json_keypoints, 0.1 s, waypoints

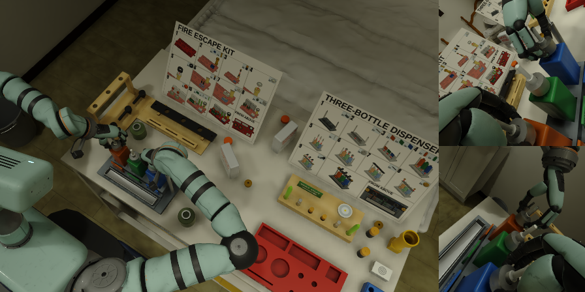R 430 -74 158, 0 -1 -100, 16 99 -1, 24, tips 12 21 104, 21 57 105, 5 58 105. L 428 75 160, -1 2 -100, -83 56 2, 25, tips 14 -21 104, 20 -59 105, 5 -58 105. Base. Camera 159 -490 1192, 38 24 -89, 54 -84 0
{"right": {"points": [430.2, -72.9, 277.6, 426.5, -95.9, 157.9, 433.7, -52.4, 157.4], "thumb": [11.9, 20.9, 103.9], "index": [20.5, 57.5, 104.9], "middle": [5.1, 57.8, 104.6]}, "left": {"points": [429.2, 73.0, 280.1, 409.8, 87.5, 160.5, 446.8, 62.4, 159.8], "thumb": [13.9, -20.9, 104.0], "index": [20.2, -58.6, 105.2], "middle": [5.4, -57.8, 104.8]}, "base": [0.0, 0.0, 0.000]}

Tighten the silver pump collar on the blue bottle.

{"right": {"points": [429.9, -74.1, 278.3, 424.4, -88.2, 158.3, 436.6, -61.2, 158.2], "thumb": [15.1, 39.4, 97.6], "index": [18.6, 47.3, 102.2], "middle": [5.2, 47.9, 101.7]}, "left": {"points": [429.3, 74.6, 279.0, 419.2, 86.6, 159.1, 438.6, 63.4, 158.9], "thumb": [14.4, -40.2, 98.6], "index": [19.0, -48.0, 102.0], "middle": [4.5, -48.5, 101.6]}, "base": [0.6, 0.3, -0.001]}
